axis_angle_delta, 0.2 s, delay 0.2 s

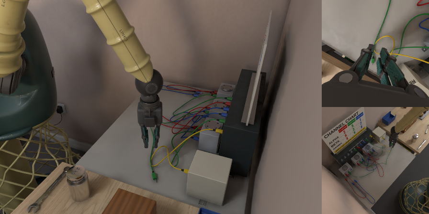R 544 -438 113, 0 -1 -100, 97 -25 0, 20. Base. Camera 401 -1113 709, 21 81 -55, 97 -26 0

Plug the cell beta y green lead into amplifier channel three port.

position: 0.1 1.1 0.7; rotation: 0.10 0.10 -0.99 2.7
base: 0.0 0.0 0.0
